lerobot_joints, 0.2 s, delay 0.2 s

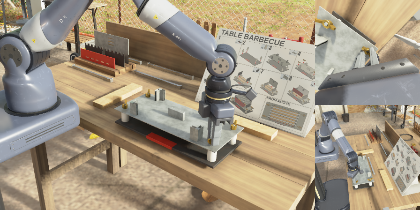R joints 65 56 67 0 57 -28, 292 -499 88, 0 0 -100, -60 -80 0, 16. Torso joints 533. Base. Camera -414 -871 582, 70 56 -45, 63 -77 2
{"j1.pos": 65.1, "j2.pos": 55.6, "j3.pos": 67.2, "j4.pos": -0.2, "j5.pos": 57.3, "j6.pos": -28.4, "grip.pos": 15, "t1.pos": 532.6, "forward.pos": 0.0, "left.pos": 0.0, "turn_left.pos": 0.0}

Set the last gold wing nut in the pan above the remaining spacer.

{"j1.pos": 65.1, "j2.pos": 55.7, "j3.pos": 67.1, "j4.pos": -0.1, "j5.pos": 57.4, "j6.pos": 19.8, "grip.pos": 0, "t1.pos": 532.5, "forward.pos": 0.0, "left.pos": 0.0, "turn_left.pos": 0.0}
